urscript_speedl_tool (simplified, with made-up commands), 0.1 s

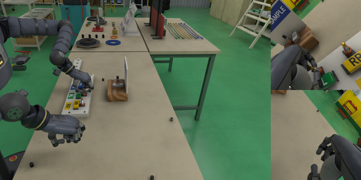R -196 498 473, 6 100 3, 87 -6 48, 15, tips 17 26 106, 17 68 108, 7 44 74, -10 40 66, -21 39 59. L -245 583 900, 5 100 1, -100 5 -5, 5, tips 18 -32 106, 18 -59 108, 6 -44 74, -10 -40 66, -21 -39 59. Base. Camera 621, 2 52 85, 100 -3 0

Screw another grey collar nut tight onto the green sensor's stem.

right: speedl(in_tool([0.000, 0.000, 0.000, 0.00, 0.00, 0.00]), a=5)
right: rq_move(217)
right: set_thumb([0.000, 0.000, 0.000])
right: set_index([0.000, 0.000, 0.000])
right: set_middle([0.000, 0.000, 0.000])
right: set_ring([0.000, 0.000, 0.000])
right: set_little([0.000, 0.000, 0.000])
left: speedl(in_tool([0.004, 0.002, 0.005, -0.04, 0.11, 1.87]), a=5)
left: rq_move(255)
left: set_thumb([0.002, -0.012, -0.007])
left: set_index([0.005, 0.010, -0.006])
left: set_middle([0.000, 0.000, 0.000])
left: set_ring([0.000, 0.000, 0.000])
left: set_little([0.000, 0.000, 0.000])
set_base([0.000, 0.000, 0.00])
